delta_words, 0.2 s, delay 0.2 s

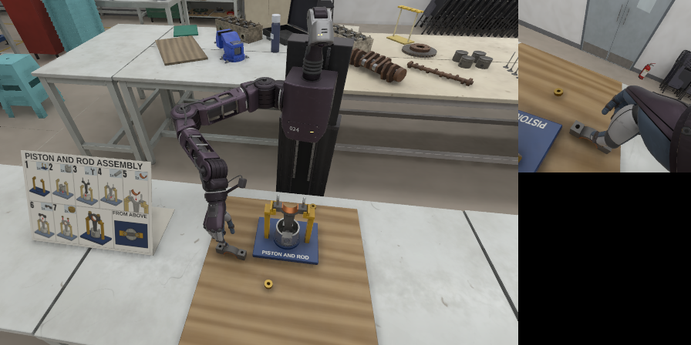R -91 688 468, 32 94 -10, -30 0 -95, 21, tips 13 16 104, 13 63 105, 6 37 62, -9 34 56, -18 33 50. Base. Camera 789, 0 68 74, 100 0 0

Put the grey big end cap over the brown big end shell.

R down 28 tipaway 0 open 1t500500500i500500500m500500500r500500500l501500499 B500500500
